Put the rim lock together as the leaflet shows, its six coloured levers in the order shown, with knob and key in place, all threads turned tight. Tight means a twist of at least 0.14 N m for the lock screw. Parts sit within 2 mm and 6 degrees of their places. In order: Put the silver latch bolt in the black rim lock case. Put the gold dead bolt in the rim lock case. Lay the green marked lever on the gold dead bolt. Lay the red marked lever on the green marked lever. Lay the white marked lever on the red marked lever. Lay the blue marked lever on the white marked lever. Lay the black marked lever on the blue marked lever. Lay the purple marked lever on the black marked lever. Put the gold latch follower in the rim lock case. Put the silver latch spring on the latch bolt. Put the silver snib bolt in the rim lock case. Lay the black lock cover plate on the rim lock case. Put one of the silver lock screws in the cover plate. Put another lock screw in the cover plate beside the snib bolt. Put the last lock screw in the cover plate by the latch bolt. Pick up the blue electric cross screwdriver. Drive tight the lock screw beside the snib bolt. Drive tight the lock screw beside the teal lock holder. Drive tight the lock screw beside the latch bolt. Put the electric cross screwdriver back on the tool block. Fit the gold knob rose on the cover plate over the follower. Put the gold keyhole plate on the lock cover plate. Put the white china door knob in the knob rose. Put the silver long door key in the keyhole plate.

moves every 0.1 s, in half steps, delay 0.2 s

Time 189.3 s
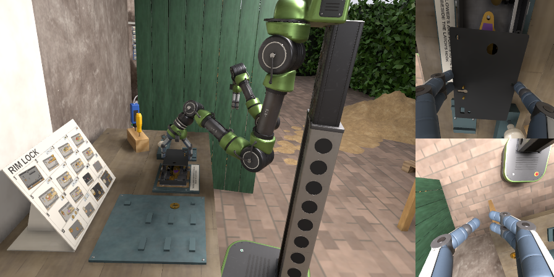C522 R549611659501600500481500402016t500483646i512516647m488516646e585613591 L472641532500600500400500497104t500561646i512440647m488440647e554613482

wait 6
L501496490
L502496482
L502498465
L502498453
L502498440
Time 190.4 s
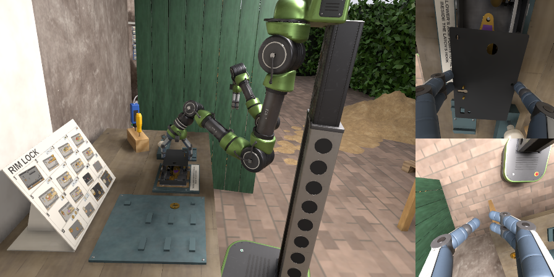C522 R549611659501600500481500402016t500483646i512516647m488516646e585613591 L472641531500600500400500497104t500561646i512440647m488440647e555613481

L501498435502498501500
L502498434
L503500438
L502504448500500500500
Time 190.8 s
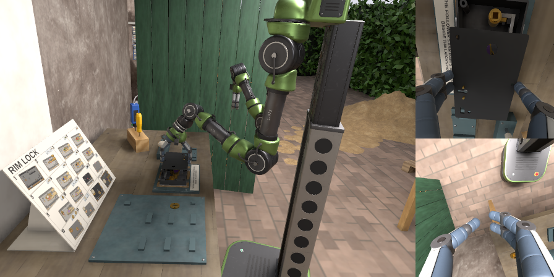C522 R549611659501600500481500402016t500483646i512516647m488516646e585613591 L472641521500600501400500497104t500561646i512440647m488440647e560613478

L502508461
L501512475
L502514486
L502514492
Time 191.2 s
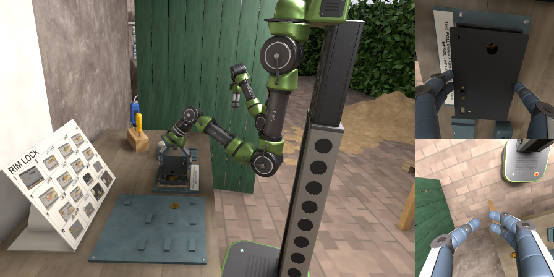C522 R549611659501600500481500402016t500483646i512516647m488516646e585613591 L472642513500600501400500497104t500561646i512440647m488440647e563613476

L502512494
hold
hold
L503498499
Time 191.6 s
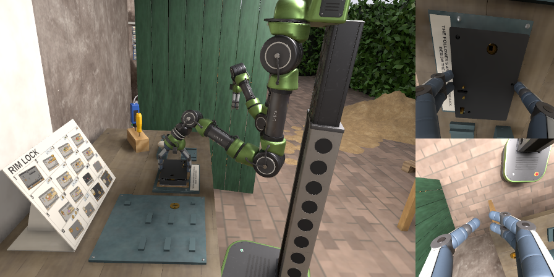C522 R549611659501600500481500402016t500483646i512516647m488516646e585613591 L472645511500600501400500497104t500561646i512440647m488440647e564613475

L503498499
hold
hold
hold
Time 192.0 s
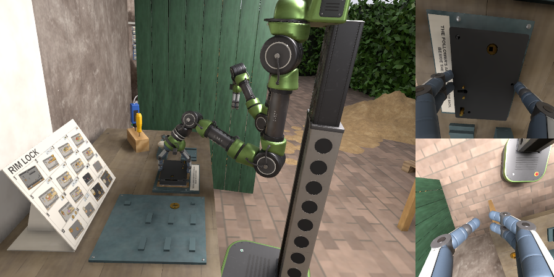C522 R549611659501600500481500402016t500483646i512516647m488516646e585613591 L472645511500600501400500497104t500561646i512440647m488440647e565613475

hold
hold
L502496501
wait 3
L503498499
L502500501
L502502501
L500502500
hold
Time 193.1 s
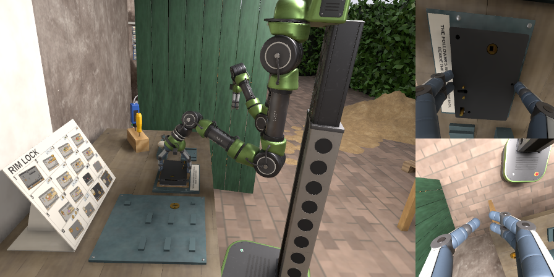C522 R549611659501600500481500402016t500483646i512516647m488516646e585613591 L472646512500600501400500497104t500561646i512440647m488440647e565613475

L501500498
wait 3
L501502498t500485501i500513501m500513501
Lt500501500i500500501m500500501
Lt500502500i500499500m500499500
Lt500503500i500498500m500498500
Lt500503500i500497500m500497500
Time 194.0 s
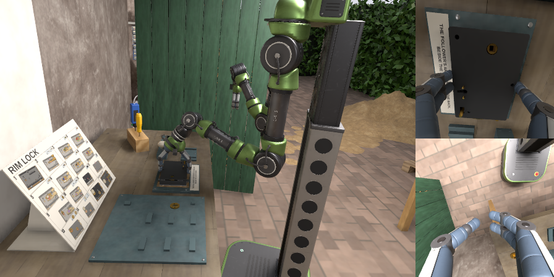C522 R549611659501600500481500402016t500483646i512516647m488516646e585613591 L472646512500600501400500497107t500562645i512438646m488438647e565613475

Lt500505500i500495500m500495500
hold
Li500498500m500498500
hold
